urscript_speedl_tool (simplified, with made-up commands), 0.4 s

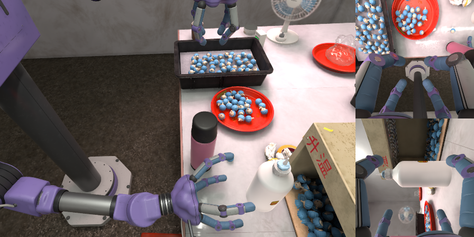R 138 613 240, 98 0 19, -13 71 69, 181, tips 0 -100 179, 100 0 179, 0 100 179, -100 0 179. L 99 358 656, 0 100 0, 69 0 -72, 65, tips 0 42 179, 42 0 179, 0 -42 179, -42 0 179. Camera 730, -3 76 65, 100 4 0

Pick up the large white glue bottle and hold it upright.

right: speedl(in_tool([0.005, 0.002, 0.041, 0.00, 0.00, 0.00]), a=5)
right: rq_move(31)
right: set_thumb([0.000, 0.020, 0.000])
right: set_index([-0.016, 0.000, 0.001])
right: set_middle([0.000, -0.016, 0.001])
right: set_ring([0.016, 0.000, 0.001])
left: speedl(in_tool([0.000, 0.000, 0.000, 0.00, 0.00, 0.00]), a=5)
left: rq_move(170)
left: set_thumb([0.000, 0.000, 0.000])
left: set_index([0.000, 0.000, 0.000])
left: set_middle([0.000, 0.000, 0.000])
left: set_ring([0.000, 0.000, 0.000])
